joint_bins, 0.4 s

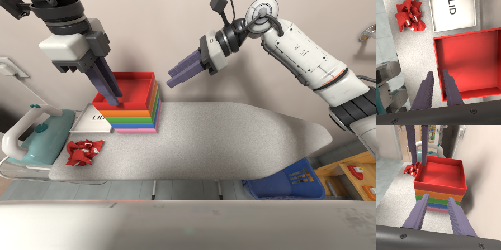R joints 74 29 -59 91 -74 66 144, 498 50 1099, 0 82 -57, 100 0 0, 44. L joints 118 48 -99 107 -69 96 -31, 419 213 1090, 0 0 -100, 100 0 0, 22. Torso joints 384. Base. Head 0 55. Camera 142 0 1342, 57 0 -82, 0 -100 0

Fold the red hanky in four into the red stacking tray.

128 128 128 128 128 128 128 88 138 148 128 144 133 136 168 48 128 128 128 128 128 128
